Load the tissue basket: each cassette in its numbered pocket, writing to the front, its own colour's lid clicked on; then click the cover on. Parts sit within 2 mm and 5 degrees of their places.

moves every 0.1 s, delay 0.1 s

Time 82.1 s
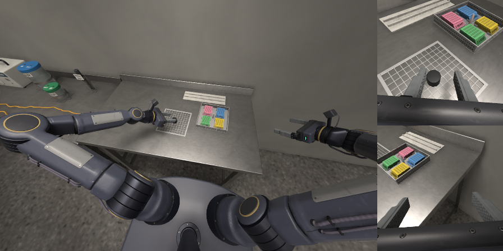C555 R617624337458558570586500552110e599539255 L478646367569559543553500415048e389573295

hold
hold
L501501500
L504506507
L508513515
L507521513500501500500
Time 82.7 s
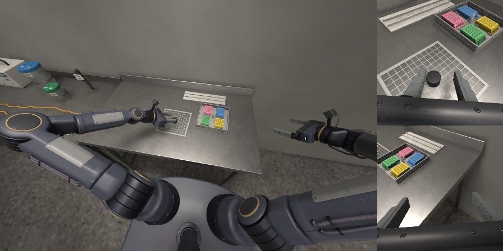C555 R617624337458558570586500552110e598539255 L479648369569559543553499415048e390575300

L504524507
L501521502
L500515500
L500508499
hold
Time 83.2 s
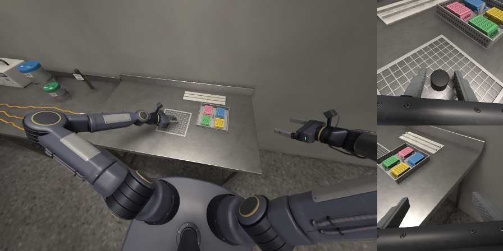C555 R617624337458558570586500552110e598539255 L481658373569559542552499415048e390582305

hold
hold
L500499499500500500473
hold
hold
hold
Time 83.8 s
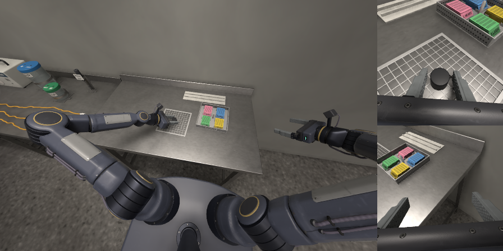C555 R617624337458558570586500552110e598539255 L481659372569559542553499415036e390582305

hold
hold
L499492499
L499479499e501487492
L503464500e505476489
L508453500e510467488
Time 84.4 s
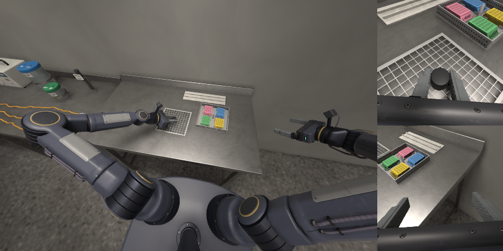C555 R617624337458558570586500552110e599539255 L481655372569559542553499415031e390580304

L522453500e519464496
L539463500e531465510
L553477501e542469523
L558487501e549473528
L560495501e555478529
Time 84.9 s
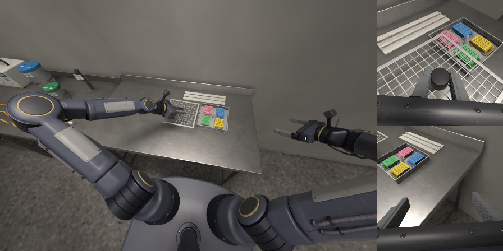C555 R617624337458558570586500552110e598539255 L499635373569559542552499415031e408559308

L560501501
L558506501
L555511501501501501500
L546514501
L535512500
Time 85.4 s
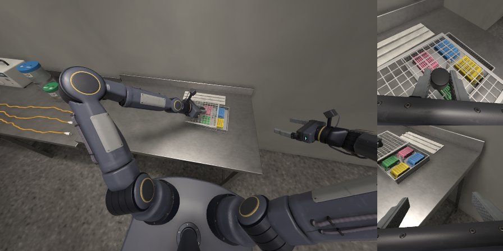C555 R617624337458558570586500551110e598539255 L529638374569559542552500414031e438554321

L521508500
L510503499
hold
hold
hold
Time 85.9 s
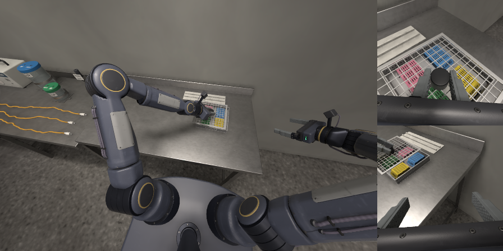C555 R617624337458557570586500552110e598539255 L538641374569559542552500414031e444555324

L507503505500500499500
L515506509499500499500
L515509509
L510510506
L504511502
L500509500
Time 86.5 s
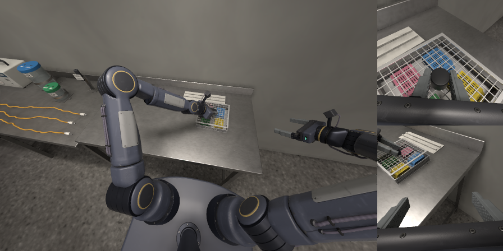C555 R617624337458558570586500552110e598539255 L543645378569559541552499414031e449559328

hold
L499501499
L499499499
hold
L499499499
L499502499
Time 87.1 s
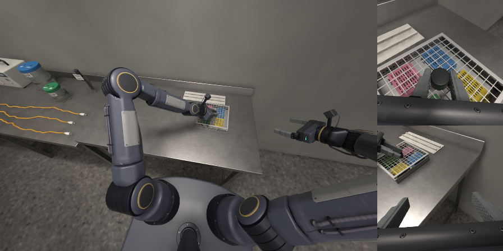C555 R617624337458557570586500552110e598539255 L543648378569559541552499414031e450561329

L499506499e501505504
L499509499e502507505
L499510499e502508506
L498511499e501508506
L498515498e502510507
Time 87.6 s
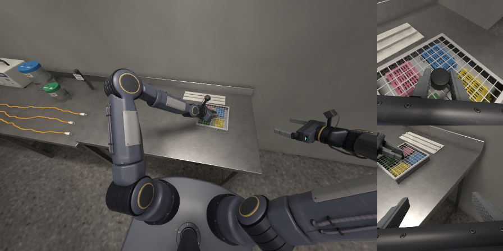C555 R617624337458557570586500552110e598539255 L544650379570558542552500414031e450563332

L498519498e503511507
L498521499e505511507
L498522499e506509506
L498520499e507506504
L498512498e507499499
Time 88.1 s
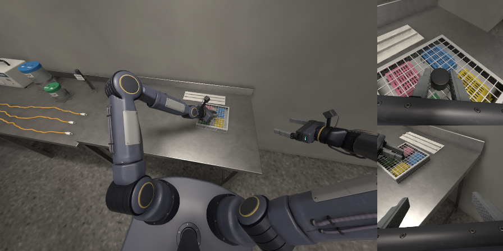C555 R617624338458557570586499552110e599539256 L544650380571556543552500414031e449565334

L498503498e506493495
L498501498e506493496
Le504497499
hold
hold
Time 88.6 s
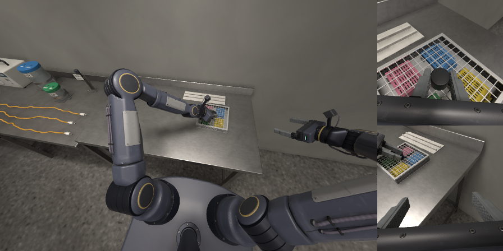C555 R617624337458558570586500552110e598539255 L544650378569558542552500414031e450563331

L499499499500500500500
hold
hold
hold
L499499499500500500517
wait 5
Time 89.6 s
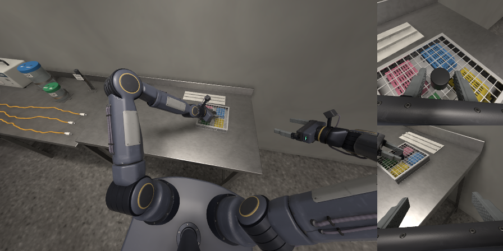C555 R617624337458557570586500552110e598539255 L544650378569559542552500415048e450563331

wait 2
L499488499499500500532
L497476499
L492463495
L485457490
L477456486
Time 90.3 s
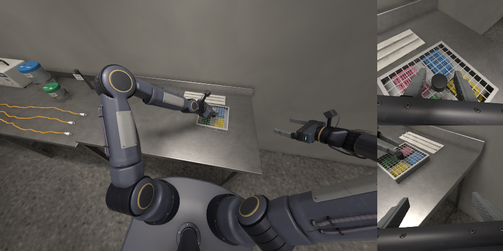C555 R617624337458557570586500552110e598539255 L542639377569559541552499415053e448557326

L473461484
L476472486
L482480489
L490489494
hold
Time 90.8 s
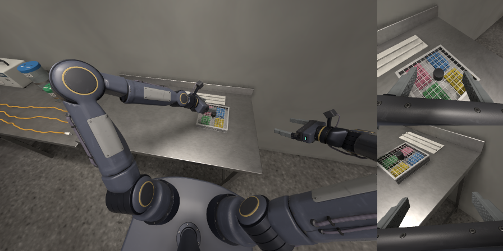C555 R617624337458557570586500552110e598539255 L530623371569559542552499415080e435545310

hold
hold
hold
hold
hold
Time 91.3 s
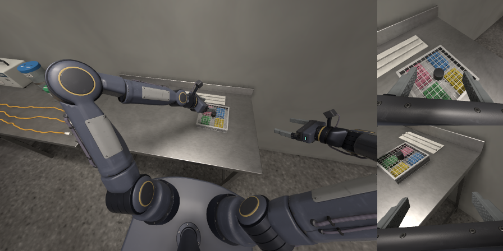C555 R617624337458558570586500552110e598539255 L530623371569559541552499415080e435545310

hold
hold
hold
hold
hold
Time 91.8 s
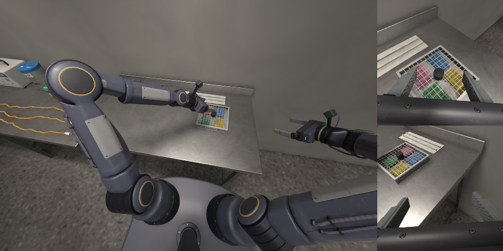C555 R617624337458558570586500552110e598539255 L530623371569559541552499414080e435545310

done
